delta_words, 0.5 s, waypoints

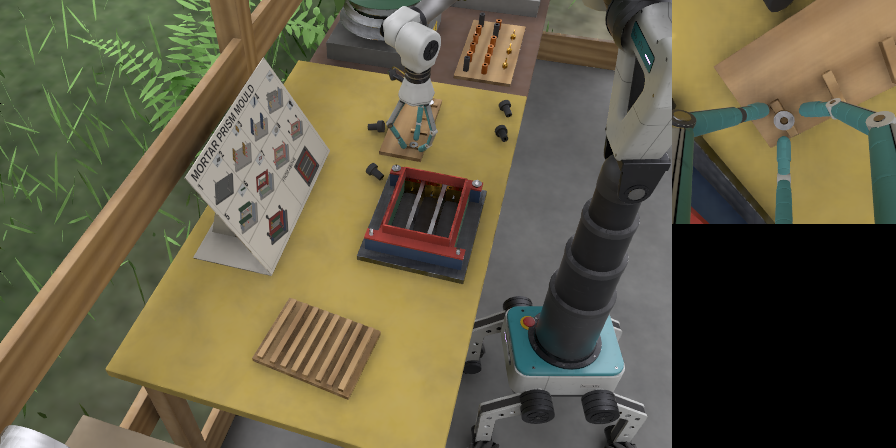R 147 1137 1289, 0 100 0, 98 0 20, 36, tips 0 -24 199, 21 12 200, -21 12 199. Base. Camera 1166, -3 74 67, 100 4 0

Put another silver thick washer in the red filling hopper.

R down 2 cw 1 close 17t500511500i490494500m509495500 B500500500
